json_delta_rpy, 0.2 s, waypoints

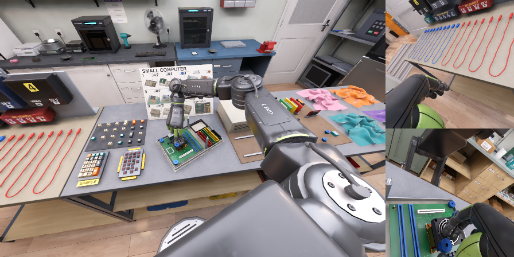R 486 -177 81, 0 0 -100, -82 58 0, 27, tips 15 26 124, 24 68 125, 6 68 125, -10 41 65, -22 39 59. L 349 470 219, 0 0 -100, -82 -57 1, 96, tips 15 12 123, 21 -106 124, 4 -106 125, -13 -107 122, -28 -104 102. Base. Head -28 48. Camera 92 -36 576, 59 -32 -74, -47 -88 0

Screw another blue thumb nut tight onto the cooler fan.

{"right": {"position": {"x": 0.1, "y": -0.1, "z": -0.1}, "rotation": {"roll": -0.1, "pitch": 0.0, "yaw": -0.2}, "grip": 0.21, "thumb": {"thumb_x": 0.0, "thumb_y": 4.0, "thumb_z": 0.0}, "index": {"index_x": 0.0, "index_y": -4.0, "index_z": 0.0}, "middle": {"middle_x": 1.0, "middle_y": -4.0, "middle_z": 0.0}, "ring": {"ring_x": -0.1, "ring_y": -0.1, "ring_z": 0.1}, "little": {"little_x": 0.5, "little_y": 0.1, "little_z": -0.2}}, "left": {"position": {"x": 0.4, "y": 0.3, "z": -0.1}}, "base": {"forward": 0.0, "left": 0.1, "turn_left": 0.0}}
